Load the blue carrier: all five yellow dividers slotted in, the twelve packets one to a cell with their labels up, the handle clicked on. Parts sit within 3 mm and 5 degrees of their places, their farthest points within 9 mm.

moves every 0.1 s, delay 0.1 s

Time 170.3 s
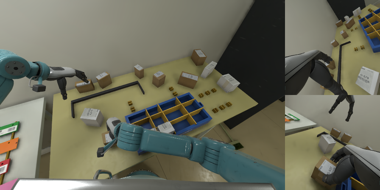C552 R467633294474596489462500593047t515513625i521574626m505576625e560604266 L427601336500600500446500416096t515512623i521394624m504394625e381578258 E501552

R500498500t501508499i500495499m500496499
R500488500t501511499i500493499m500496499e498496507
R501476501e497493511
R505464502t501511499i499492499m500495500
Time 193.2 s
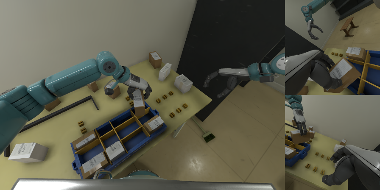C552 R583601331467593482453500588055t515512624i521582626m504582625e628566250 L499611327500600505400500501044t516485625i522426626m504425625e413571294 E501552

L495494464500528500500
L495495464500528499500
L496495464500527499500
L496495464501527500500
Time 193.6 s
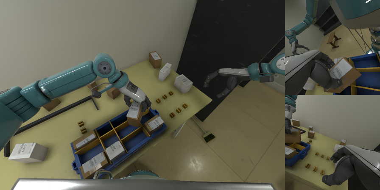C552 R583601331467593482453500588055t515512624i521582626m504582625e628566250 L496609312503600505409500541044t516485625i522426626m504425625e411571293 E501552

L496495464501528500500
L495495465500527499500
L495495466500526499500
L496496472500522500500
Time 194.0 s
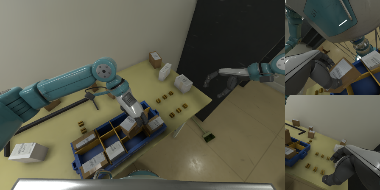C552 R583601331467593482453500588055t515512624i521582626m504582625e628566250 L494607296506600505432500573044t516485625i522426626m504425625e411572293 E501552

L498497479500516500500
L499501489500509500500
L500504496
L500505499499500500500
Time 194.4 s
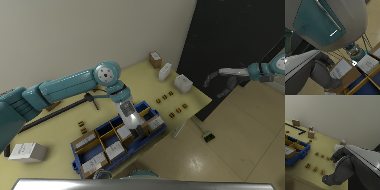C552 R583601331467593482453500588055t515512624i521582626m504582625e628566250 L493607291507600505444500583044t516485625i522426626m504425625e413572293 E501552

L500504500
hold
hold
hold
